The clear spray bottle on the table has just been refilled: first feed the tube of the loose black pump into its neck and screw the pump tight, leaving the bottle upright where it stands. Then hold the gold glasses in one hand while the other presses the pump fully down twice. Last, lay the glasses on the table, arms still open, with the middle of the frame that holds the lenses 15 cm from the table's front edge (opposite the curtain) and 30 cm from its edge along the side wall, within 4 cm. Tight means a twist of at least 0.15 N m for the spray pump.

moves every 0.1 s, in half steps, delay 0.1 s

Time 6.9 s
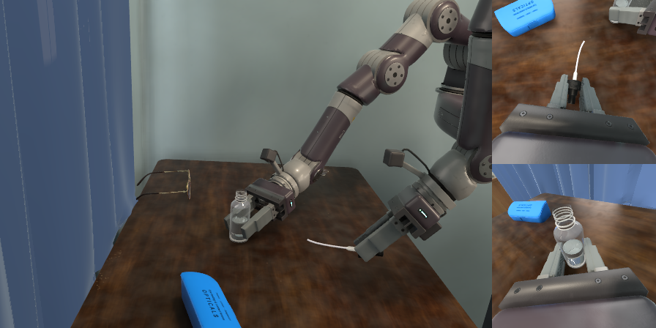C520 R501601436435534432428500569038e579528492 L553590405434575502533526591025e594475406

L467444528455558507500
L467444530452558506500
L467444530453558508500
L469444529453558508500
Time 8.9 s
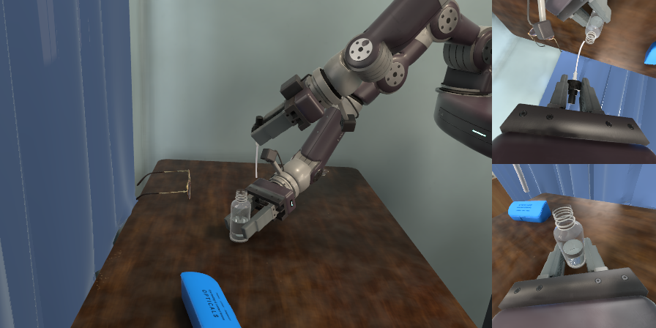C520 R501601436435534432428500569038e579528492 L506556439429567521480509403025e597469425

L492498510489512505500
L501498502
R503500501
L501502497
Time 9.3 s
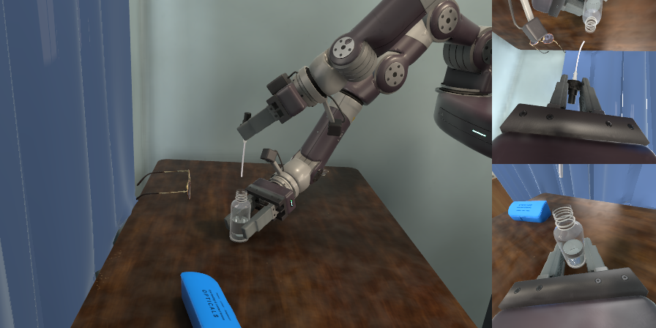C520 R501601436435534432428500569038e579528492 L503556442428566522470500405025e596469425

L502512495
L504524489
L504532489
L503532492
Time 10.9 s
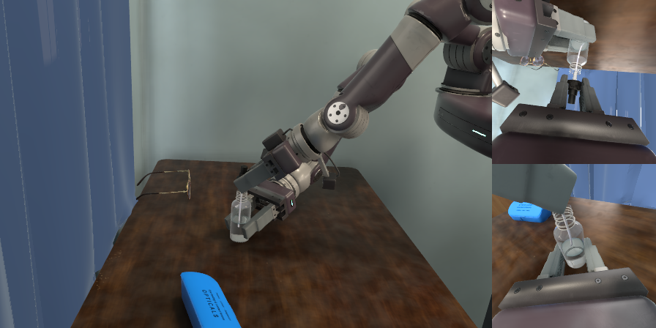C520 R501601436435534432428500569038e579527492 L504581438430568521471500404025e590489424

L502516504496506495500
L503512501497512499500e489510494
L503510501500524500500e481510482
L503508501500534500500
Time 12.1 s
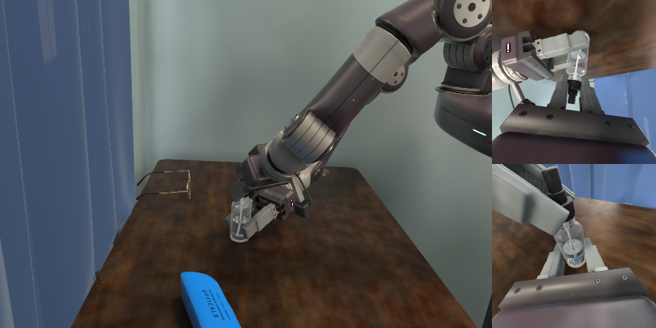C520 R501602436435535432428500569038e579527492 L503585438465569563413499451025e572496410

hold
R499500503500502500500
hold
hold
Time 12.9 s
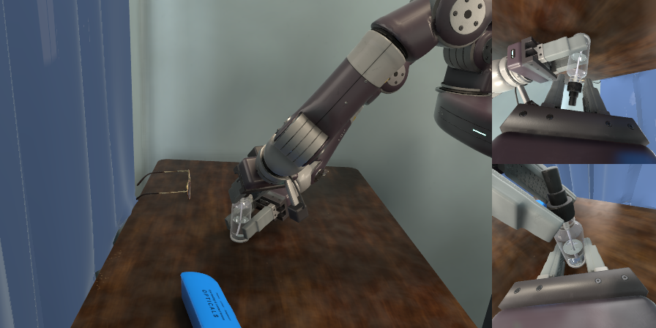C520 R501602436434535433428500570038e579527492 L504586438467570564411500453036e572497410

L501498502496500500500
L501498502486500493500
L501498502474500486500
L503500501460500479500
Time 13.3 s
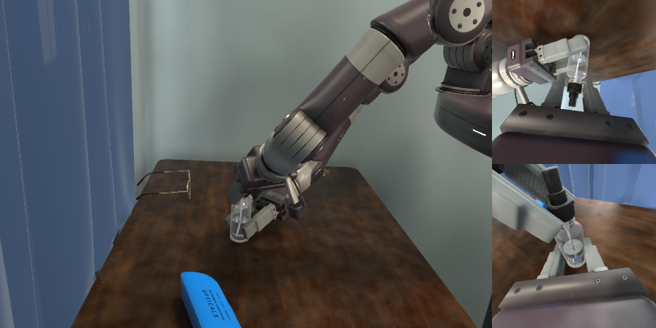C520 R501602436434534433428500570038e579527492 L504586438471577556411500454036e572494412

L503500501451498474500
L503498501448496473500
L502498499453488473500
L499498498470456483500
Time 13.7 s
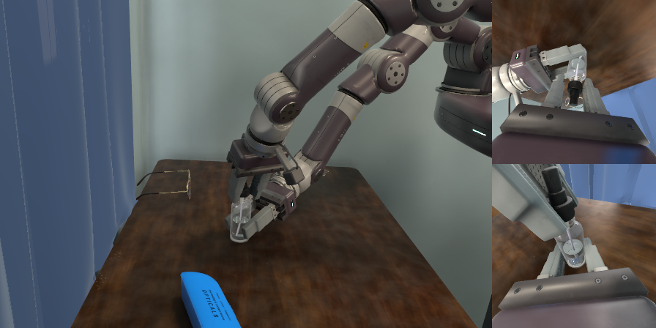C520 R501602436434534433428500570038e579527492 L504586438484594530412501452036e568489423

L499498498488422492500
L502498499497406499500
L502498499500404500500
L502500499500406500500
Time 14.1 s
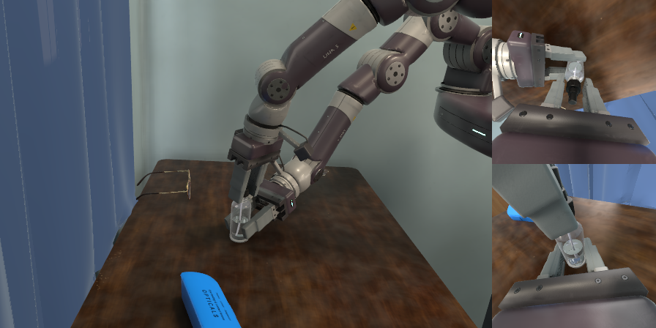C520 R501602436434534433428500570038e579527492 L504586438478597510459500409036e570485428

L501500497499404498500
L502498499500404500500
L502498499500402500500
L502498499500404500500
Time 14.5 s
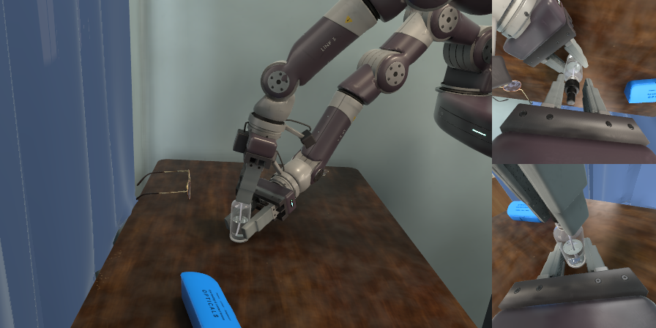C520 R501602436434534433428500570038e579527492 L504586438476597496518500402036e571486433

L502498499498408501500
L502498499498424501500
L503498501500446500487
L503498501500488500500
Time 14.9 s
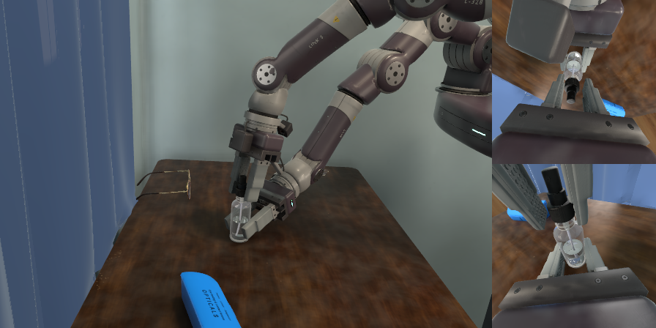C520 R501602436434534433428500570038e579527492 L504586437483597483571500430033e569490437

L504500498500526500500
L504500498500554500496
L504500498500570500500
L504500500500576500500
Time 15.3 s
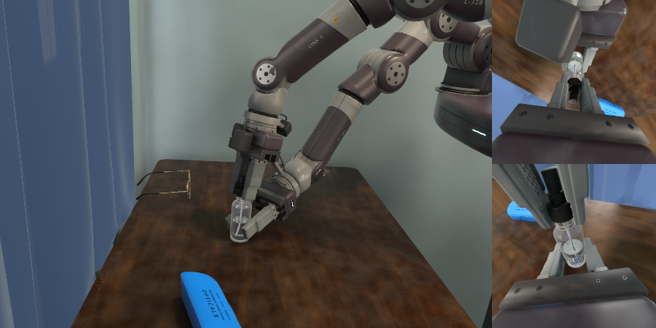C520 R501602436434534433428499570038e579527492 L503586438479597487554500416025e570487435

L504500500499576498500
L504500500499578498500
L504500500501578497500
L504500500501578497500
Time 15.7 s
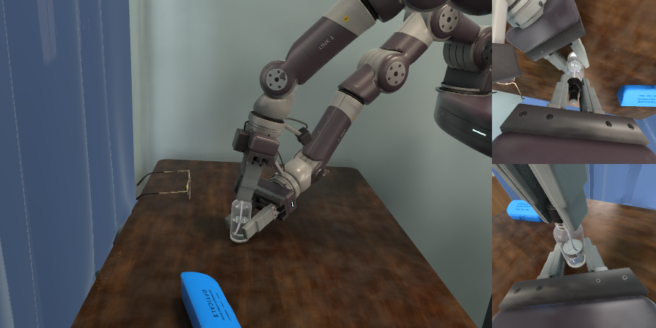C520 R501602436434535433428499570038e579527492 L503586438476597502493500400025e571485431

L504500500500576500500
L507500501500576500500
L507500501500578500500
L506500499499578498500
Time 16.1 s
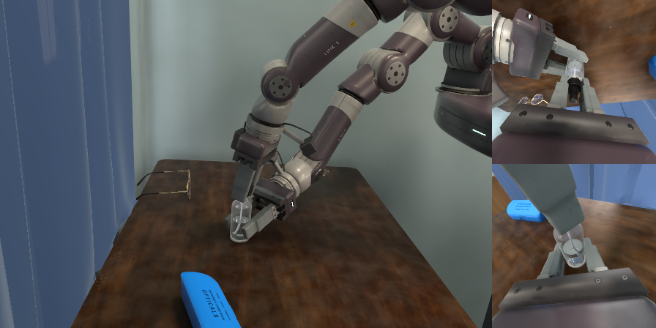C520 R501602436434535433428499570038e579527492 L503586438479597512448500415025e570486427

L504500500501574497500
L504500500502562499500
L506500499500542500511
L506500499500504500500
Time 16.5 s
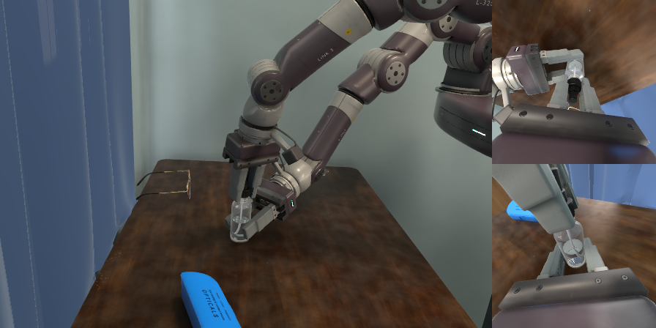C520 R501602436434535433428499570038e579527492 L503586438488597521414500449025e568490425

L504500500500466500500
L501498502500436500500
L500498500500418500500
L499498498500412500500
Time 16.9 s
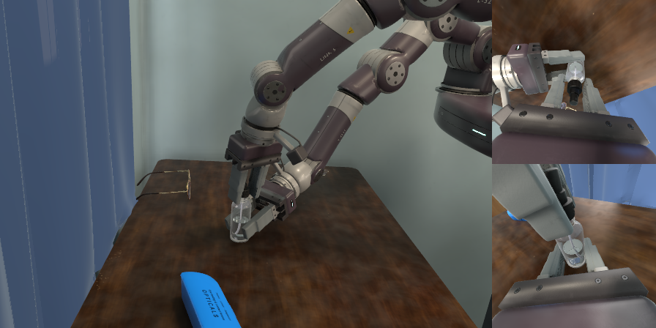C520 R501602436434534433428500570038e579527492 L504586438482597516433500426036e569487426

L502498499500412500500
L502498499500412500500
L500498500500410500500
L501498497500410500500
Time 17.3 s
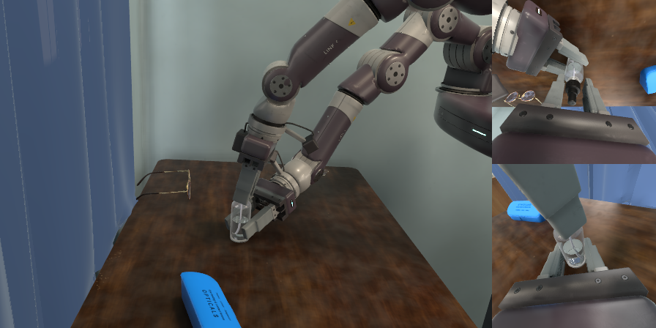C520 R501602436434534433428500570038e579527492 L504586438476597500500500400036e570485431

L502498499498412501500
L502498499498410501500
L502498499500414500500
L502496499501430502500
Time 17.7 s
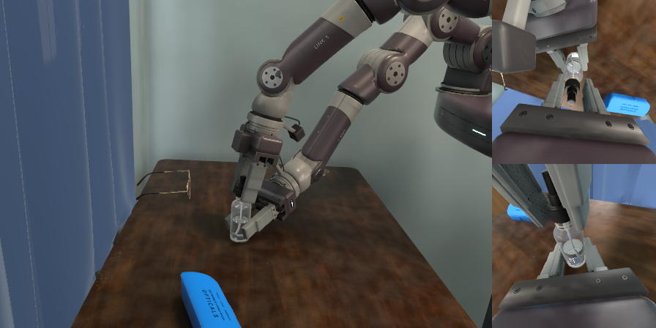C520 R501602436434534433428500570038e579527492 L504586437481597486560500420036e570488436

L503498501501452502487
L503498501500490500500
L502500499500528500500
L504500498500556500497
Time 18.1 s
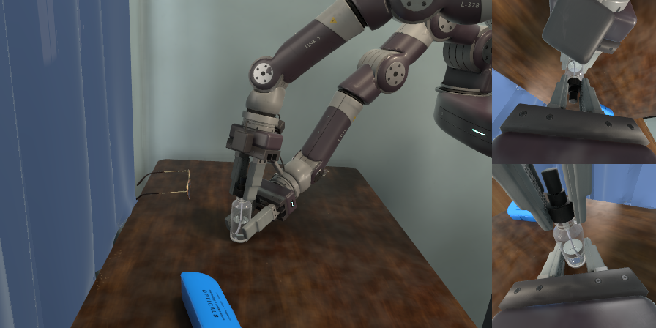C520 R501602436434534433428500570038e579527492 L503586438483597483571501430025e570489436

L504500498499570498500
L504500498499576498500
L504500500499576498500
L504500500499578498500
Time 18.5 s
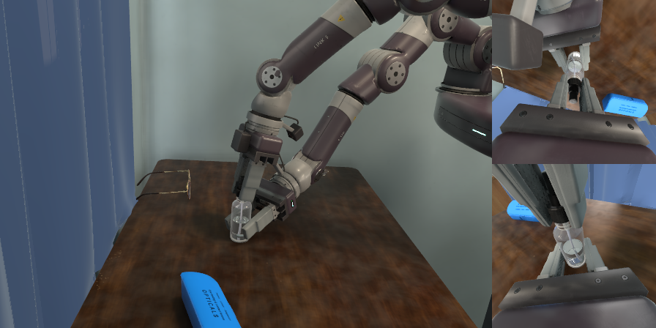C520 R501602436434535433428499570038e579527492 L503586438477597494529501404025e570485433

L504500500500578500500
L504500500500578500500
L504500500500578500500
L504500500500576500500
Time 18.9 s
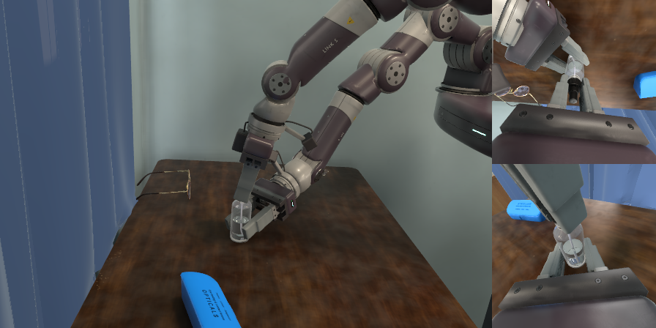C520 R501602436434535433428499570038e579527492 L503586438477597507473500404025e570485429

L504500500500578500500
L504500500500578500500
L504500500500574500500
L504500500500562500500
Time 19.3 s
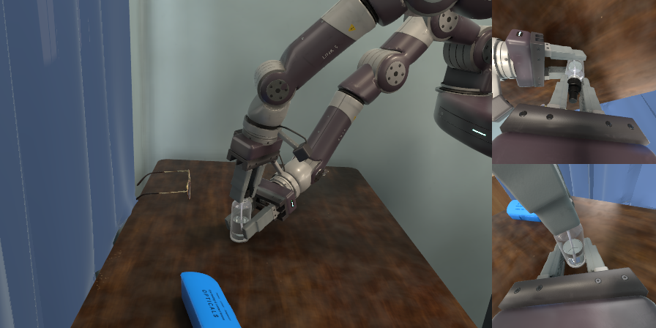C520 R501602436434535433428499570038e579527492 L503586438485597519422500437025e568488425

L504500500500542500511
L504500500500504500500
L503498501500466500500
L503498501500436500500
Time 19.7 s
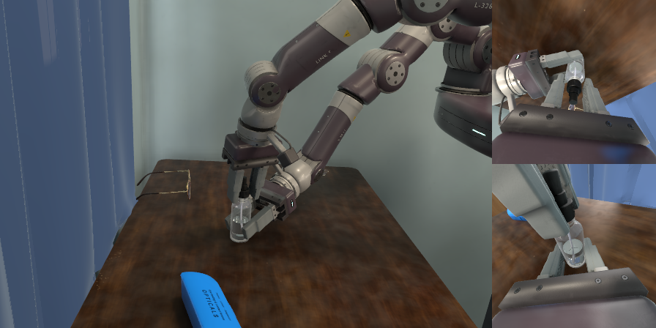C520 R501602436434534433428500570038e579527492 L504586438487597520416501446036e568489425

L502498499500420500500
L499498498498412501500
L500498500498412501500
L502498499500410500500
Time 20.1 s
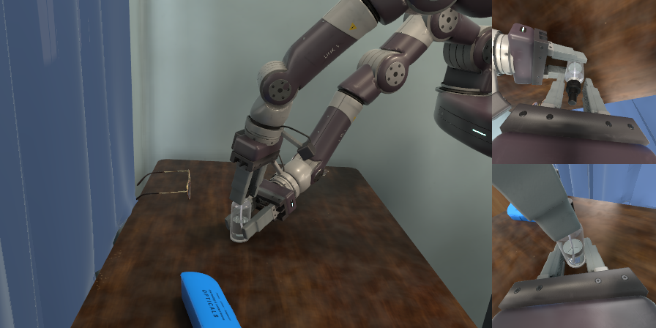C520 R501602436434534433428500570038e579527492 L504586438478597509460500408036e570485429

L502498499500412500500
L499498498500410500500
L500498500500410500500
L504498498498410501500
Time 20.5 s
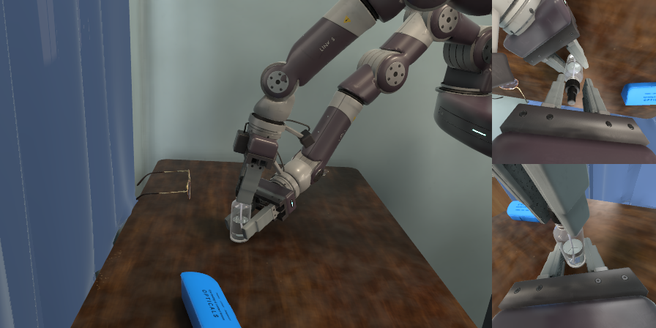C520 R501602436434534433428500570038e579527492 L503586437477597495524500403036e570486434

L504498498498416501500
L502498499501430502500
L503498501501448502500
L502498499500472500500
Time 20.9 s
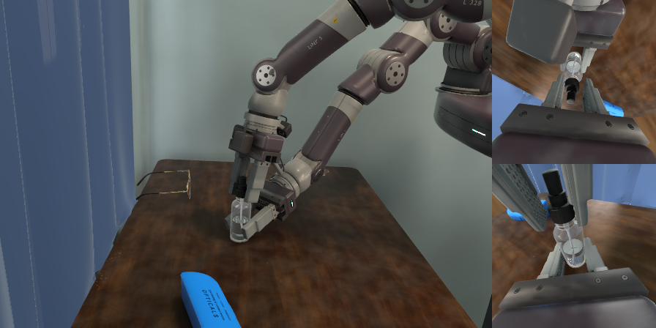C520 R501602436434534433428500570038e579527492 L504586437483597483572500430036e569490437

hold
hold
hold
L503498501
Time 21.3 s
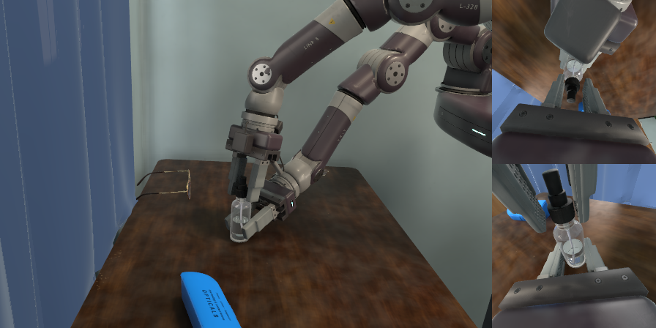C520 R501602436434534433428500570038e579527492 L504586437485597482577500436036e569490437

hold
L504498500
hold
hold
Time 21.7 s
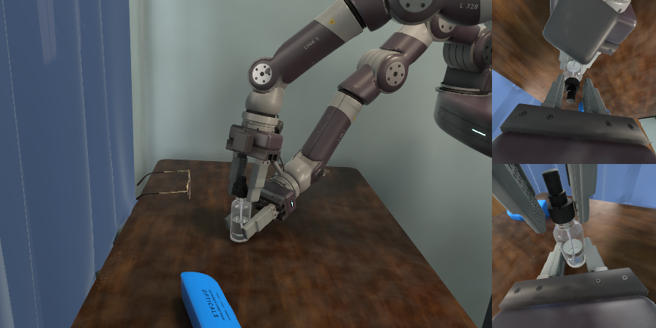C520 R501602436434534433428500570038e579527492 L504586437485597482577500436036e569490437

hold
L500498500500518500487
L501498502500538500500
L503498501500556500500
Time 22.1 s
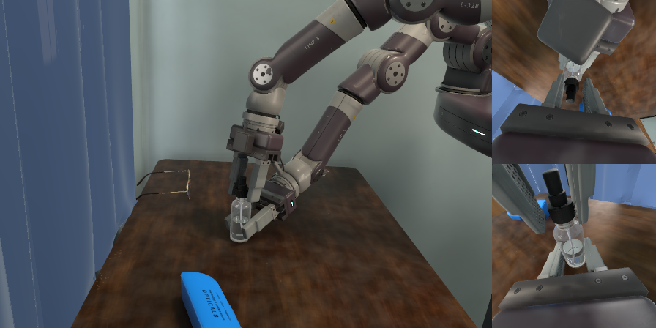C520 R501602436434534433428499570038e579527492 L503586437483597483571500429025e569489436

L504500500500570500496
L504500500500576500500
L504500500499576498500
L504500500499578498500
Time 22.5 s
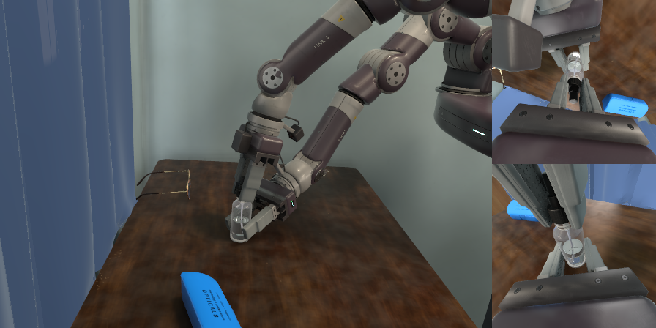C520 R501602436434534433428498570038e579527492 L503586438476597495521501402025e570485433

L506500499499576498500
L506500499499576498500
L507500501499576498500
L507500501499576498500
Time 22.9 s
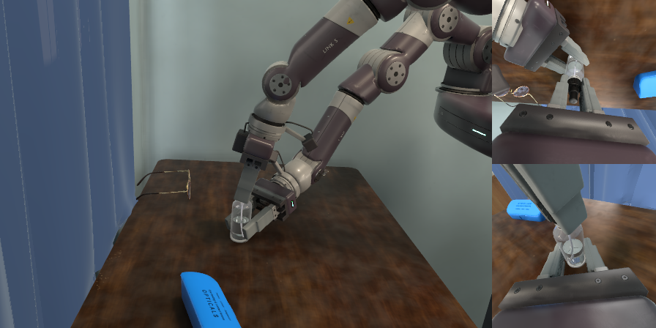C520 R501602436434534433428499570038e579527492 L503586438477597508467500406025e570485429

L507500501501578497500
L506500499501578497500
L506500499500574500500
L507500501500560500500
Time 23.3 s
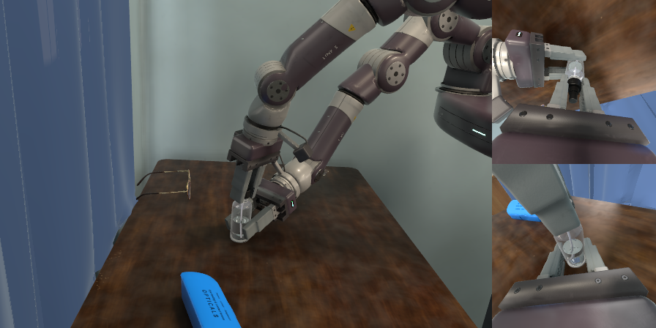C520 R501602436434535433428499570038e579527491 L503586438484597518426500433025e568488425

L507500501500540500511
L506500499501504497500
L504498500501466497500
L501496502500436500500
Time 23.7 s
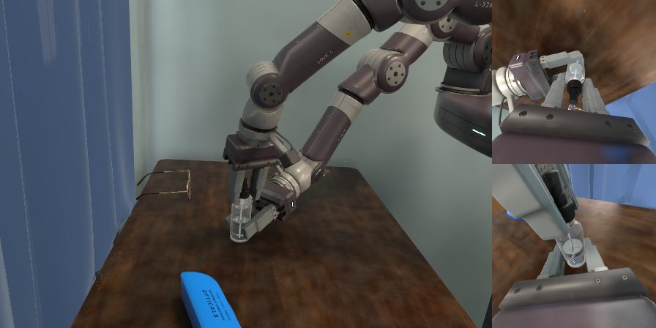C520 R501602436434534433428500570038e579527492 L504587438487597520419501442036e568489425

L501498502498420501500
L500498500500412500500
L500498500500410500500
L501498497500412500500
